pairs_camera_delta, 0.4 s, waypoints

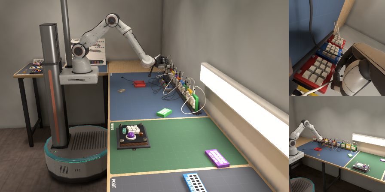R 234 -259 2260, 96 15 24, -19 -31 93, 0, tips 24 54 155, 26 76 158, 9 64 89, -14 61 80, -32 59 72. Base. Camera 659, 1 -94 -35

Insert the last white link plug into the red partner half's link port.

position x=+0 y=+0 z=+0 grip=+5 thumb thumb_x=+1 thumb_y=-6 thumb_z=-1 index index_x=-1 index_y=+11 index_z=-2 middle middle_x=+0 middle_y=-2 middle_z=+10 ring ring_x=+0 ring_y=-4 ring_z=+13 little little_x=+1 little_y=-3 little_z=+7
